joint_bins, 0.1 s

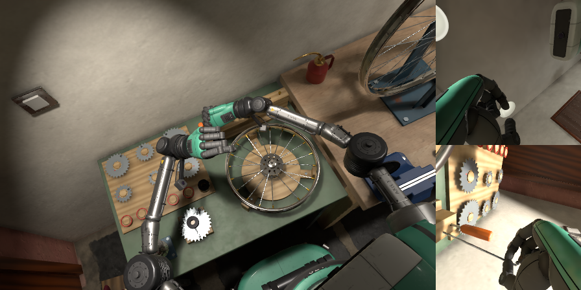R joints 80 13 -87 46 -42 30 44, 711 50 187, 82 30 -50, -34 94 0, 0, tips 18 38 106, 20 51 108, 7 44 66, -10 42 59, -22 40 54. L joints 76 36 -71 75 21 89 68, 429 47 469, -38 -92 5, 33 -18 -93, 6, tips 18 -32 106, 18 -62 108, 6 -43 74, -10 -40 66, -21 -39 60. Torso joints 330. Base. Camera 143 137 1181, 40 -6 -91, -40 -91 -11

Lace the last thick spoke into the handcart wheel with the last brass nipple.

127 128 130 127 129 129 127 0 128 128 128 128 128 128 128 128 128 128 128 128 128 128 128 128 128 128 128 128 128 128 17 128 128 128 128 128 128 128 128 128 128 128 128 128 128 128 128 128 128 128
